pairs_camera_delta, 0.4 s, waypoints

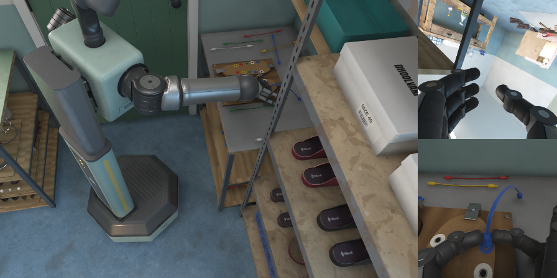R 313 -257 1672, 87 -4 50, 34 78 -53, 9, tips 0 -15 129, 23 89 140, 0 12 131, -23 88 140. L -717 -57 1710, -61 68 -40, 75 66 -3, 22, tips 0 21 145, 23 -19 147, 0 -19 147, -23 -19 147. Base. Camera 2089, 4 -54 -84

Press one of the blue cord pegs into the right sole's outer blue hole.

R: position x=+0 y=+0 z=+0 grip=+11 thumb thumb_x=+0 thumb_y=-5 thumb_z=+0 index index_x=+0 index_y=+8 index_z=-5 middle middle_x=+0 middle_y=+5 middle_z=+0 ring ring_x=+0 ring_y=+12 ring_z=-9 | L: position x=+0 y=+0 z=-1 rotation rx=+0.3 ry=+0.1 rz=-0.1 thumb thumb_x=+0 thumb_y=+1 thumb_z=+0 index index_x=+0 index_y=+0 index_z=+0 middle middle_x=+0 middle_y=+0 middle_z=+0 ring ring_x=+0 ring_y=+0 ring_z=+0 | base forward=+0 left=+0 turn_left=+0.0
